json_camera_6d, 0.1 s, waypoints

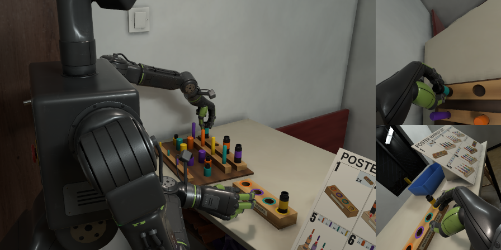R 149 186 1076, 67 3 74, 72 25 -65, 32, tips 15 23 124, 23 70 126, 6 71 125, -10 40 66, -21 39 60. L 71 4 1583, -2 93 36, -64 27 -72, 18, tips 15 -30 124, 24 -63 126, 6 -64 125, -10 -40 66, -21 -39 59. Base. Camera 1405, 2 -93 -36
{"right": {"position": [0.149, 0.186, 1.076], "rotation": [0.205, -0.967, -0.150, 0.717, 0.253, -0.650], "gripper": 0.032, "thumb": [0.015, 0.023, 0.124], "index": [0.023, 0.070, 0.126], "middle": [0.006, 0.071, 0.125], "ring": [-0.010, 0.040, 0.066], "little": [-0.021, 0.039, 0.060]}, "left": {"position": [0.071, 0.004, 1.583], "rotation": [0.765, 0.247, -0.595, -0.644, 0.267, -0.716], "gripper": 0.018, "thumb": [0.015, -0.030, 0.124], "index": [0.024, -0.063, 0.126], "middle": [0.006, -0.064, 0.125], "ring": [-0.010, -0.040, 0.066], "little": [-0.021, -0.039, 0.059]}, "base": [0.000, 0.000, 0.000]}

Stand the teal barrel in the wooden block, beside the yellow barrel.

{"right": {"position": [0.150, 0.186, 1.075], "rotation": [0.205, -0.967, -0.150, 0.717, 0.253, -0.650], "gripper": 0.032, "thumb": [0.015, 0.024, 0.124], "index": [0.023, 0.070, 0.126], "middle": [0.006, 0.071, 0.126], "ring": [-0.010, 0.040, 0.066], "little": [-0.021, 0.039, 0.060]}, "left": {"position": [0.071, -0.011, 1.578], "rotation": [0.765, 0.239, -0.598, -0.644, 0.270, -0.716], "gripper": 0.002, "thumb": [0.016, -0.046, 0.120], "index": [0.023, -0.055, 0.124], "middle": [0.006, -0.057, 0.123], "ring": [-0.010, -0.040, 0.063], "little": [-0.021, -0.039, 0.057]}, "base": [0.000, 0.001, 0.000]}
